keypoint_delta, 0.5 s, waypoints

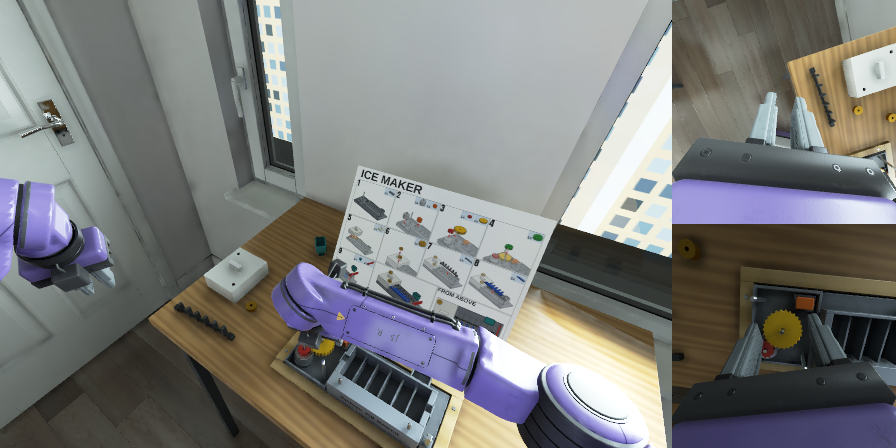R -23 564 357, 9 94 31, 96 0 -29, 56. L -405 421 364, -17 93 32, 88 0 48, 21. Base. Camera 640, 0 63 78, 100 0 0

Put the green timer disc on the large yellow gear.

R601453440515501502506500479 L594548577557501498494504501 B500500500
